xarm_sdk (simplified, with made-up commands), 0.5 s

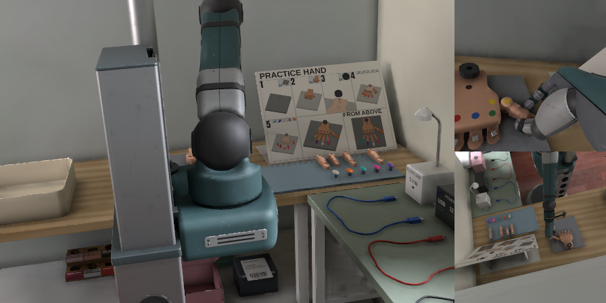R 161 635 34, -30 25 -92, 62 78 1, 10, tips 15 29 124, 16 65 125, 7 44 64. Base. Camera -75 -956 591, 14 94 -32, 98 -17 -6
arm.set_servo_cartesian([160.5, 635.4, 33.5, 179.6, -22.6, 141.5])
arm.set_gripper_position(93)
arm.move_thumb(15.3, 29.1, 124.2)
arm.move_index(15.9, 64.9, 125.3)
arm.move_middle(6.6, 44.2, 64.0)
base.move(0.0, 0.0, 0.0)

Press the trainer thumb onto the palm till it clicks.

arm.set_servo_cartesian([160.6, 635.7, 54.4, 180.1, -22.4, 141.3])
arm.set_gripper_position(111)
arm.move_thumb(15.4, 27.2, 124.2)
arm.move_index(14.9, 66.3, 125.2)
arm.move_middle(5.7, 43.7, 73.6)
base.move(0.2, 0.0, 0.0)
